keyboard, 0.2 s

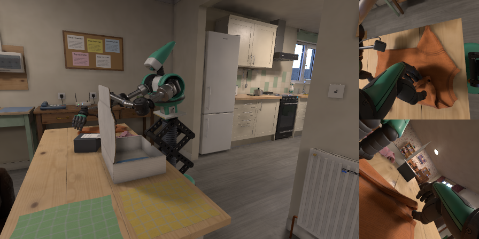R -660 366 1294, 0 78 -63, 38 -58 -72, 33, tips 15 22 124, 21 71 125, 4 71 125, -12 71 122, -28 73 109. L -481 362 1431, 48 84 -25, 74 -54 -40, 34, tips 15 -23 124, 21 -71 126, 4 -72 125, -13 -72 121, -28 -74 109. Base. Camera 1205, 1 21 98, 100 -3 0

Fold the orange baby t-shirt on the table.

R> d2 r2 s1 i4 e1 j2 L> d2 r1 i2 e1 j4
